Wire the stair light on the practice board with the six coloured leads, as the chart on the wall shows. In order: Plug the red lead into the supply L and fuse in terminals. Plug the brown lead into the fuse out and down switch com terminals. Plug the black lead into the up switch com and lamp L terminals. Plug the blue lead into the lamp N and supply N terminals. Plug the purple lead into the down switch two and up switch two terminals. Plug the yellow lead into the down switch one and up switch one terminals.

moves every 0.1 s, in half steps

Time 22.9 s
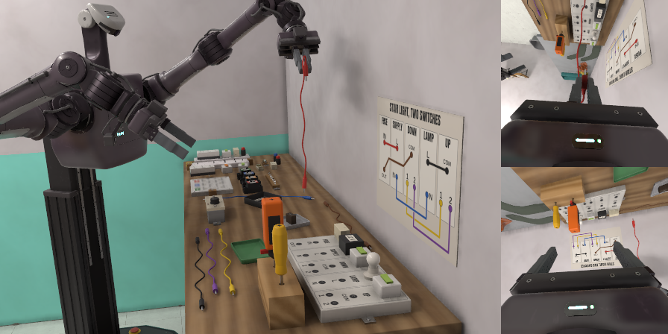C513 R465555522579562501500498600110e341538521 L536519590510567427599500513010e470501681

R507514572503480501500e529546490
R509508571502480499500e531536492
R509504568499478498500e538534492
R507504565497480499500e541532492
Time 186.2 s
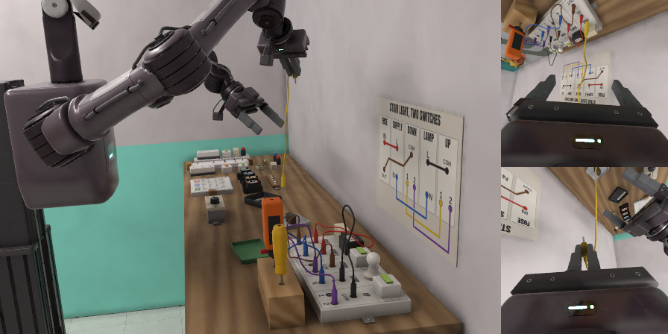C513 R528519573529567569408500539010e468506471 L512556589566562457554500584110e420534672

hold
hold
hold
hold
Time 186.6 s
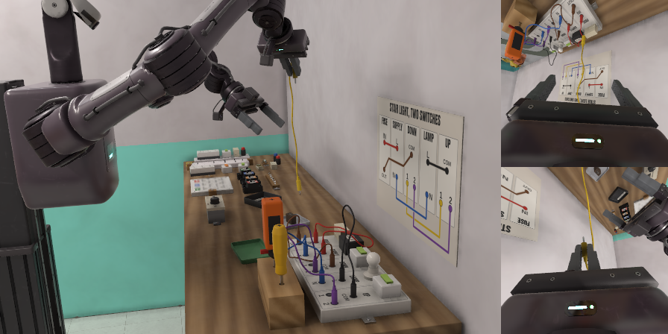C513 R528519573529567569408500539010e468506471 L512556589566562457554500584110e420534672

hold
hold
hold
hold
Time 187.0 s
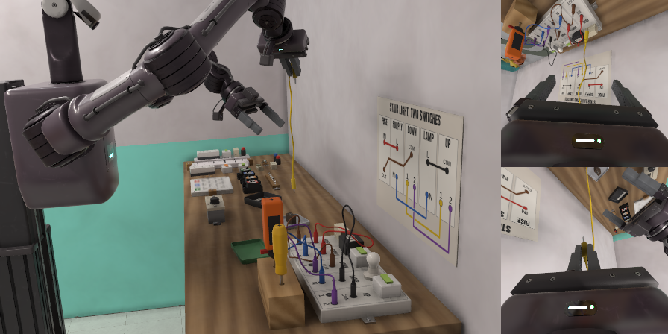C513 R528519573529567569408500539010e468506471 L512556589566562457554500584110e420534672

hold
hold
hold
hold
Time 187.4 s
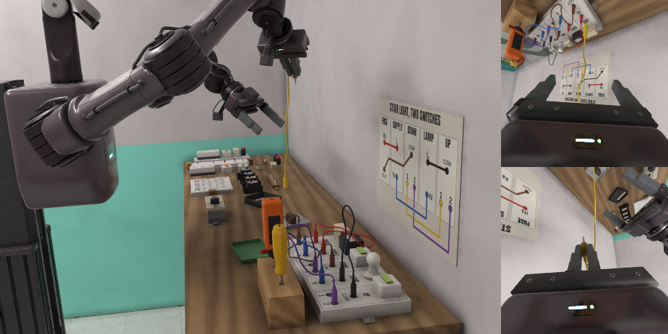C513 R528519573529567569408500539010e468506471 L512556589566562457554500584110e420534672

hold
hold
hold
hold
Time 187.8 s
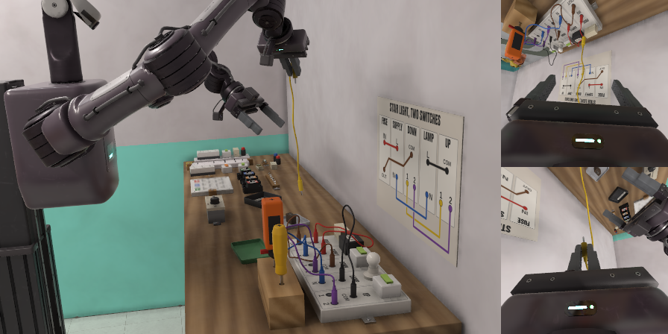C513 R528519573529567569408500539010e468506471 L512556589566562457554500584110e420534672

hold
hold
hold
hold
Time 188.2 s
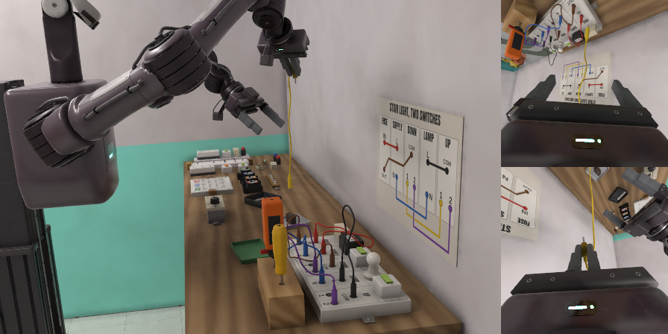C513 R528519573529567569408500539010e468506471 L512556589566562457554500584110e420534672

hold
hold
hold
hold
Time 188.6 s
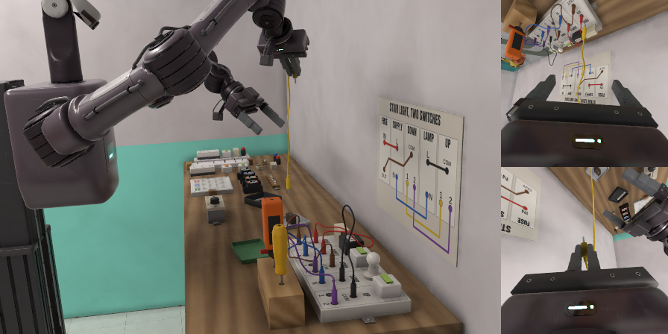C513 R528519573529567569408500539010e468506471 L512556589566562457554500584110e420534672

hold
hold
hold
hold
